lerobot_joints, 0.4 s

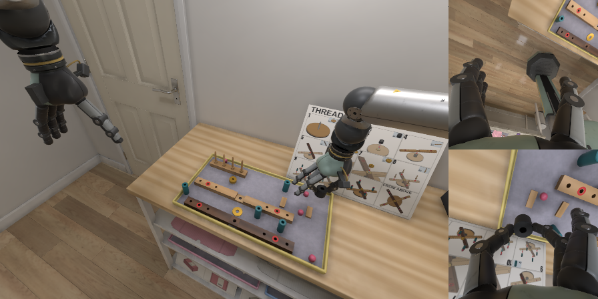R joints 110 36 -120 87 -73 17 47, 593 -259 106, 0 1 -100, -5 100 1, 27, tips 0 -23 144, 23 84 143, 0 21 146, -23 84 143. L joints -15 143 25 103 -76 49 -141, 470 366 355, 0 0 -100, 0 -100 0, 126, tips 0 76 145, 23 -74 147, 0 -74 147, -23 -74 147. Torso joints 729. Base. Camera 140 10 616, 77 9 -64, 11 -99 0
{"right_j1.pos": 110.5, "right_j2.pos": 35.7, "right_j3.pos": -119.9, "right_j4.pos": 87.2, "right_j5.pos": -72.5, "right_j6.pos": 17.3, "right_j7.pos": 47.1, "right_grip.pos": 21, "right_thumb_x.pos": 0.0, "right_thumb_y.pos": -23.5, "right_thumb_z.pos": 144.3, "right_index_x.pos": 23.0, "right_index_y.pos": 83.6, "right_index_z.pos": 142.8, "right_middle_x.pos": 0.0, "right_middle_y.pos": 21.3, "right_middle_z.pos": 145.9, "right_ring_x.pos": -23.0, "right_ring_y.pos": 83.6, "right_ring_z.pos": 142.8, "left_j1.pos": -14.9, "left_j2.pos": 143.1, "left_j3.pos": 24.9, "left_j4.pos": 102.9, "left_j5.pos": -75.6, "left_j6.pos": 49.0, "left_j7.pos": -141.1, "left_grip.pos": 100, "left_thumb_x.pos": 0.0, "left_thumb_y.pos": 75.7, "left_thumb_z.pos": 144.9, "left_index_x.pos": 23.0, "left_index_y.pos": -74.1, "left_index_z.pos": 146.5, "left_middle_x.pos": 0.0, "left_middle_y.pos": -74.1, "left_middle_z.pos": 146.5, "left_ring_x.pos": -23.0, "left_ring_y.pos": -74.1, "left_ring_z.pos": 146.5, "t1.pos": 728.6, "forward.pos": 0.0, "left.pos": 0.0, "turn_left.pos": 0.0}

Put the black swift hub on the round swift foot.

{"right_j1.pos": 117.6, "right_j2.pos": 47.3, "right_j3.pos": -125.4, "right_j4.pos": 88.6, "right_j5.pos": -75.6, "right_j6.pos": 19.0, "right_j7.pos": 27.2, "right_grip.pos": 10, "right_thumb_x.pos": 0.0, "right_thumb_y.pos": -6.5, "right_thumb_z.pos": 138.3, "right_index_x.pos": 23.0, "right_index_y.pos": 80.8, "right_index_z.pos": 144.3, "right_middle_x.pos": 0.0, "right_middle_y.pos": -3.7, "right_middle_z.pos": 135.9, "right_ring_x.pos": -23.0, "right_ring_y.pos": 80.8, "right_ring_z.pos": 144.3, "left_j1.pos": -15.0, "left_j2.pos": 143.1, "left_j3.pos": 24.9, "left_j4.pos": 102.9, "left_j5.pos": -75.6, "left_j6.pos": 49.0, "left_j7.pos": -141.1, "left_grip.pos": 100, "left_thumb_x.pos": 0.0, "left_thumb_y.pos": 75.7, "left_thumb_z.pos": 144.9, "left_index_x.pos": 23.0, "left_index_y.pos": -74.1, "left_index_z.pos": 146.5, "left_middle_x.pos": 0.0, "left_middle_y.pos": -74.1, "left_middle_z.pos": 146.5, "left_ring_x.pos": -23.0, "left_ring_y.pos": -74.1, "left_ring_z.pos": 146.5, "t1.pos": 728.8, "forward.pos": 0.1, "left.pos": 0.0, "turn_left.pos": 0.0}
